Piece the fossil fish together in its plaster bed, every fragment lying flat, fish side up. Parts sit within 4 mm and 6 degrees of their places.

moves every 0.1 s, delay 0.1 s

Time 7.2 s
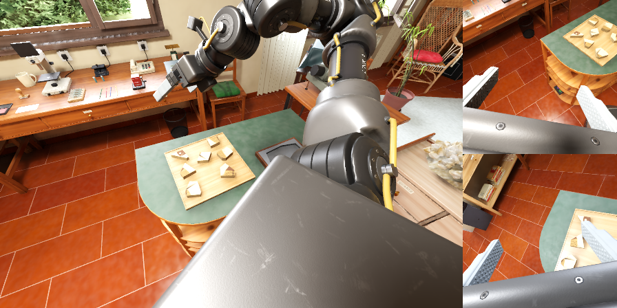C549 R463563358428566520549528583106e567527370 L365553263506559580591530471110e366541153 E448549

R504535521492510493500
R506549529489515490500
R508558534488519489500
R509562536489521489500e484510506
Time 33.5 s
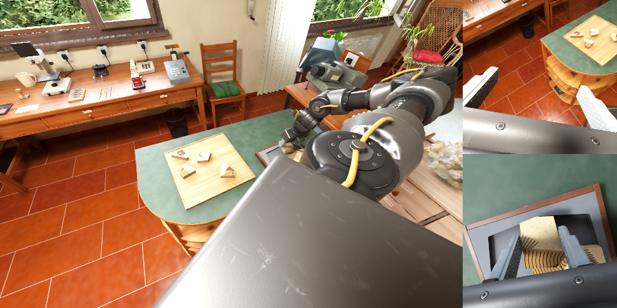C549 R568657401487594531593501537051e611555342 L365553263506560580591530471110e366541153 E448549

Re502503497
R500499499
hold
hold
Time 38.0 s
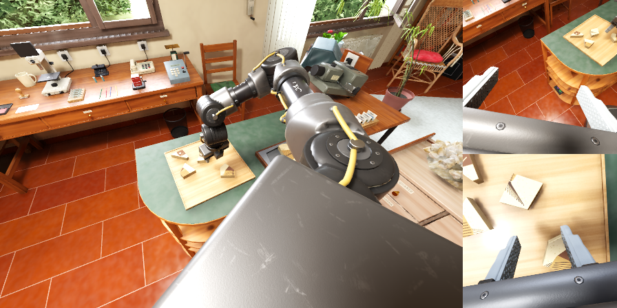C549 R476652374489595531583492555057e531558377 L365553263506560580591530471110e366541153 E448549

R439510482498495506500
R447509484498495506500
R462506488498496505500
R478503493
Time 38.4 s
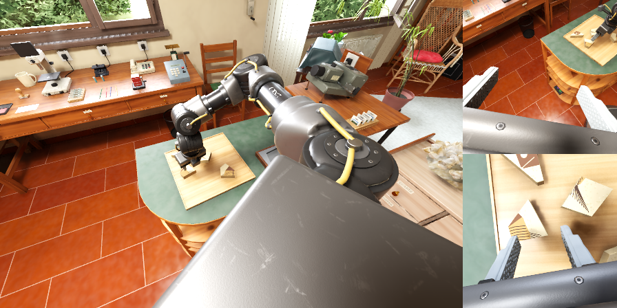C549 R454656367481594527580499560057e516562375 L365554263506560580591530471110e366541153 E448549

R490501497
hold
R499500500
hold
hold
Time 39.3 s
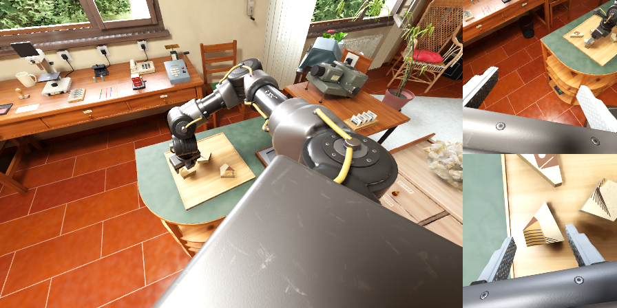C549 R451658367479594526579501561076e514564374 L365553263506559580591530471110e366541153 E448549

R496518505
R497516505
R498511504
R498507502
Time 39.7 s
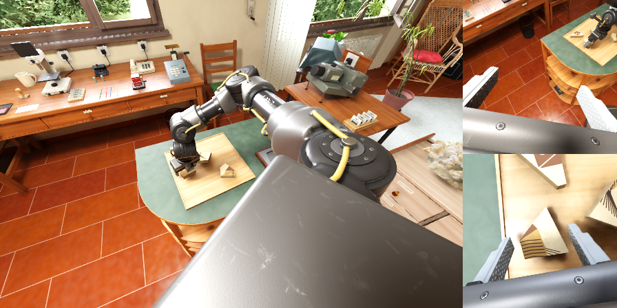C549 R449666369480594526579500561077e513569373 L365554263506560580591530471110e366541153 E448549

R499503501
hold
R500500500
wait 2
R500500500500500500460
R500500500500500500460
R500500500500500500460
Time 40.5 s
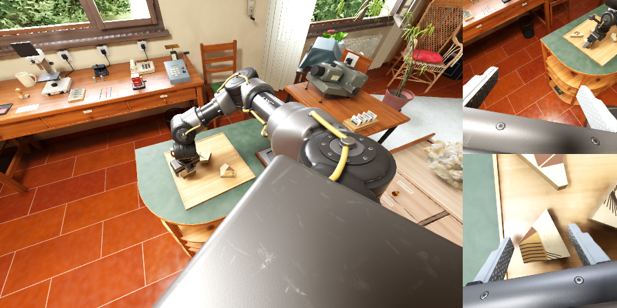C549 R449667370479594526579500561077e512569373 L365553263506560580591530471110e366541153 E448549

hold
R500500500500500500460
R500500500500500500490
R500498500500500500490
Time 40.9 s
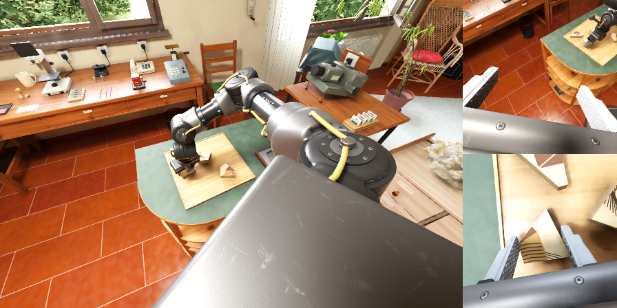C549 R449667370479594526579500561058e512570373 L365553263506560580591530471110e366541153 E448549

R500495500500500500490
R500488500
R501480500e501485503
R504474500500499500500
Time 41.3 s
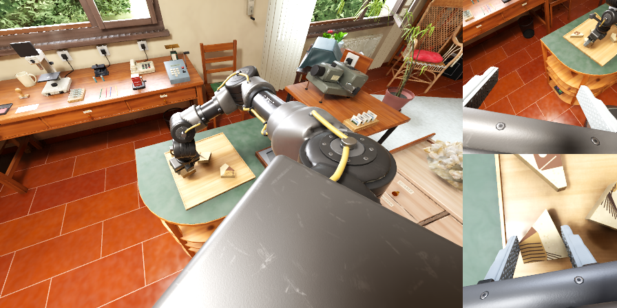C549 R449663370479594526579500561058e513567373 L365553263506560580591530471110e366541153 E448549

R510474502500497499500
R524478505499493498500
R540484509498487498500
R555491512498483498500
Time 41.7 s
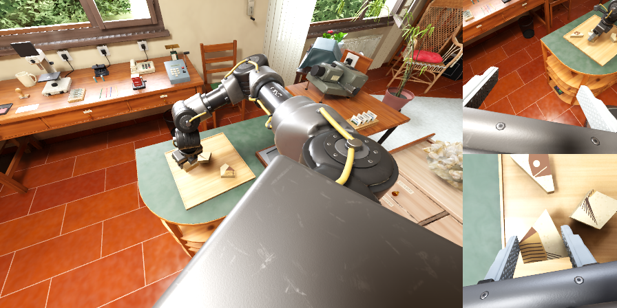C549 R456654371479595524575499566058e518561376 L365554263506559580591530471110e366541154 E448549

R563497514498480498500
R566499515498479498500
R565500514499479499500
R564500514499479500500
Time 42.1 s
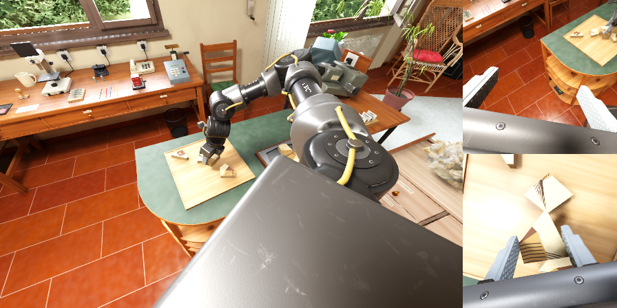C549 R483653377475596515551500586058e554558376 L365553263506560580591530471110e366541153 E448549

R565500514499479500500
R565499515499479500500
R565500515499479500500
R566500515500478501500
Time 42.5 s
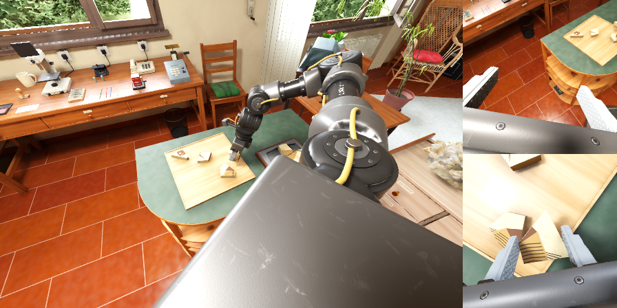C549 R507653382473596507527501596058e576556369 L365553263506559580591530471110e366541153 E448549

R565501514500478501500
R565503514500479502500
R566506515500479502500
R562508514500480503500e519500485
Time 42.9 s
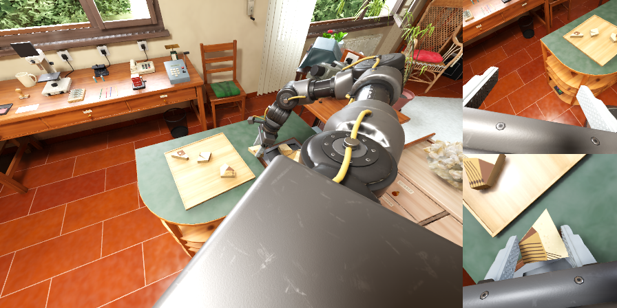C549 R534654388470595498497501600058e594554359 L365553263506559580591530471110e366541153 E448549

R554507513501482503500e513502489
R539504510501487502500
R523502505501493501500
R510501501500496500500
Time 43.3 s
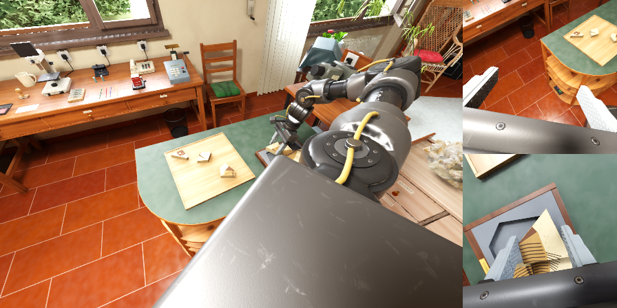C549 R554656393467594491474500597058e600554353 L365553263506560580591530471110e366541153 E448549

R504500500
hold
hold
hold
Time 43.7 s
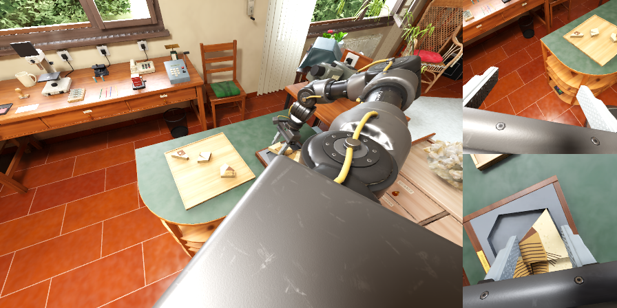C549 R555657393468594490473500596058e600554354 L365553263506560580591530471110e366541153 E448549

R500501500
R500502501
R500504501
R500507501
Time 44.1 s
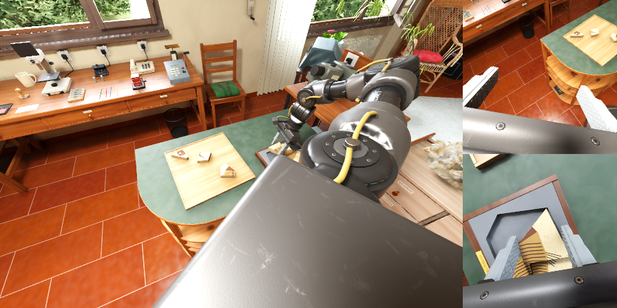C549 R555658393468594490473500596058e600554354 L365553263506560580591530471110e366541153 E448549

R500510500
R501511500
R501510500
R500509500
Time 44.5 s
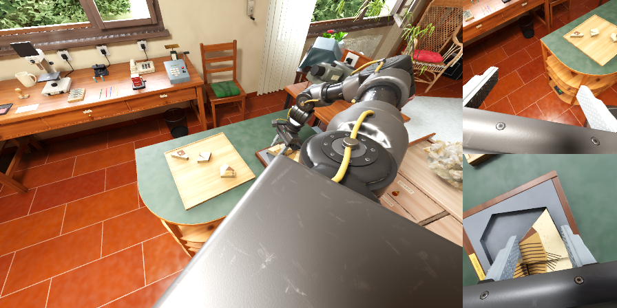C549 R555662393468594490473501596058e597555356 L365553263506560580591530471110e366541153 E448549

R500506500
R501504501
R501503501
R500502501
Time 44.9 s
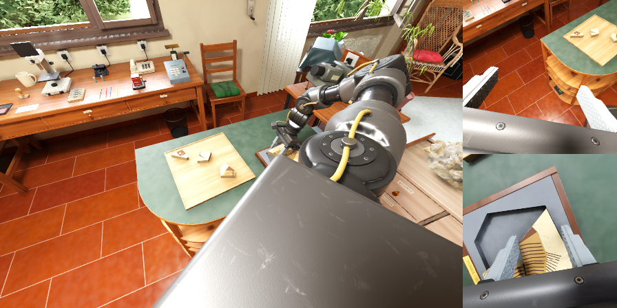C549 R555664394468594490473500596058e596555357 L365553263506560580591530471110e366541153 E448549

hold
hold
R500501500500500500510
R500501500500500500505
hold
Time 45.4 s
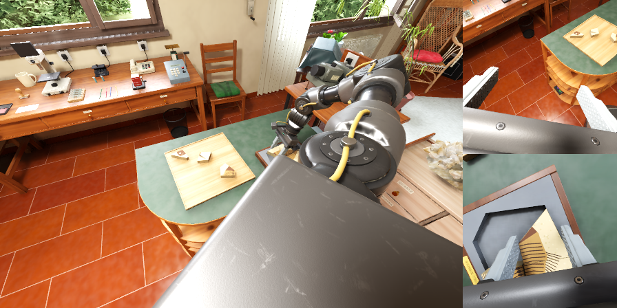C549 R556665394468594491473500596067e596555357 L365553263506559580591530471110e366541153 E448549

hold
hold
hold
R500497500
R500494500
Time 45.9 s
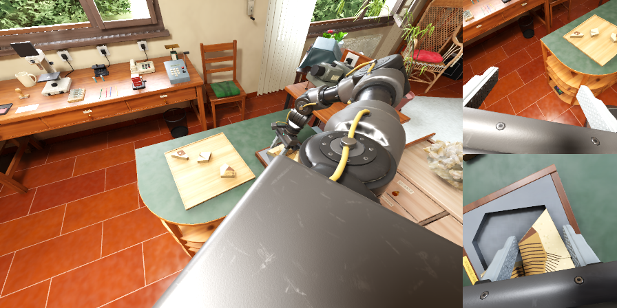C549 R555665394468594491473500596063e596555357 L365553263506560580591530471110e366541153 E448549

R500488500
R500481499
R494476500502502499500
R485474500505504496500
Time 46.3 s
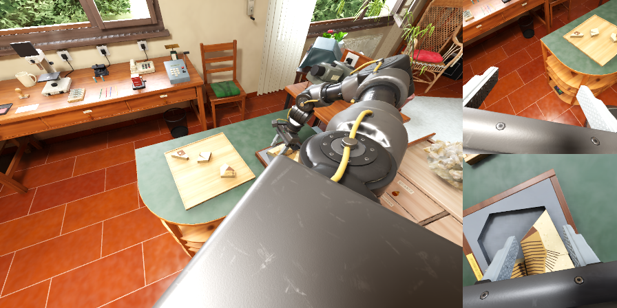C549 R555659394468594491473500596063e599554354 L365553263506560580591530471110e366541153 E448549

R471479501510508493500
R454485502517512490500
R442491502520516489500
R437495502519517491500
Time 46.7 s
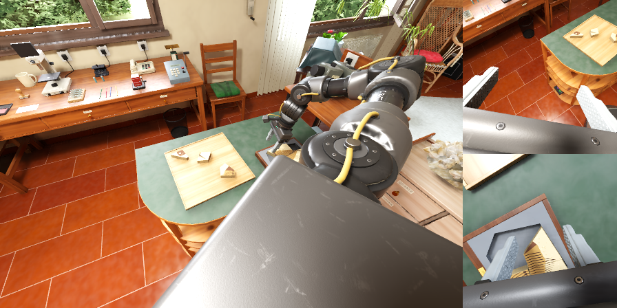C549 R541651395479597512485485598063e597553356 L365553263506560580591530471110e366541154 E448549

R435498501514516495500
R436500499508515499500e438505536
R434500497503515502500
R435499497501514504500
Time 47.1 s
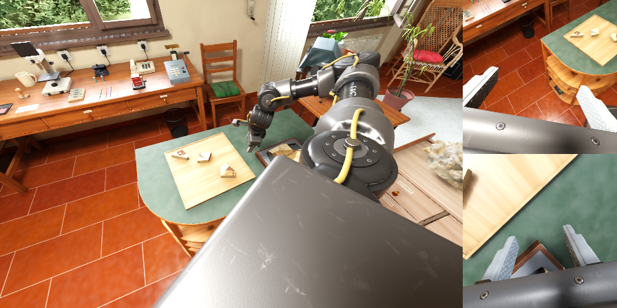C549 R519651395489595530503470595063e581556367 L365553263506560580591530471110e366541153 E448549

R434500495499514504500
R434500495498514505500
R433501495497514506500
R435503495496513507500
